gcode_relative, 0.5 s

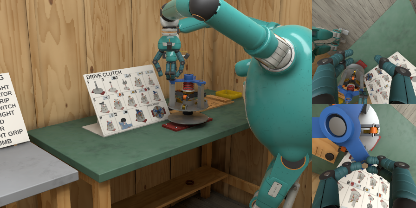R 507 -46 225, -1 -1 -100, -16 99 -1, 9, tips 0 -13 129, 12 12 131, -12 12 131. L 408 239 316, 1 0 -100, 95 33 1, 50, tips 0 34 145, 12 -33 147, -12 -33 146. Base. Camera -166 1655 604, 39 -88 -26, -91 -41 -1

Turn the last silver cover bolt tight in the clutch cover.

T1 G91 G1 X-2.1 Y1.0 Z-0.1 A0.2 B-1.0 C-61.6 S0.0
T2 G91 G1 X0.0 Y0.0 Z0.0 A0.0 B0.0 C0.0 S50.0
